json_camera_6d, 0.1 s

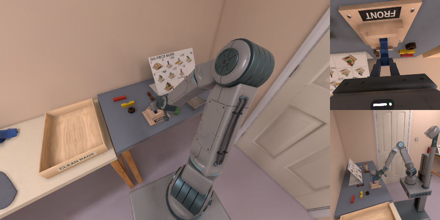R -70 -42 793, -40 -5 91, -86 37 -36, 23. Base. Camera 635, 0 -70 -71
{"arm": {"position": [-0.070, -0.042, 0.793], "rotation": [0.320, 0.927, 0.196, -0.857, 0.371, -0.357], "gripper": 0.023}, "base": [0.000, 0.000, 0.000]}

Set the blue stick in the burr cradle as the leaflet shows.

{"arm": {"position": [-0.070, -0.041, 0.794], "rotation": [0.319, 0.928, 0.193, -0.857, 0.370, -0.358], "gripper": 0.042}, "base": [0.000, 0.000, 0.000]}
